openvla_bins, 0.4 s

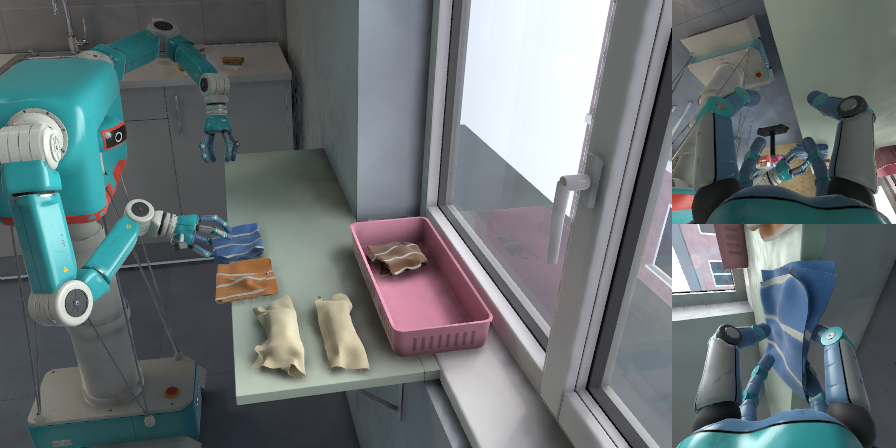R -278 40 1535, 91 26 31, -38 28 88, 40, tips 0 -28 123, 25 0 123, 0 25 123, -25 0 123. L -345 -196 1828, 5 99 13, 77 -12 63, 69, tips 0 41 123, 42 0 123, 0 -41 123, -41 0 123. Base. Camera 768, -1 -88 -47

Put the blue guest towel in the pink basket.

128 129 128 129 127 130 52 128 133 128 123 128 128 128 124 128 132 128 128 128 128 128 128 128 128 141 128 128 128 128 128 128 128 128 128 128 128 128 128 128 128
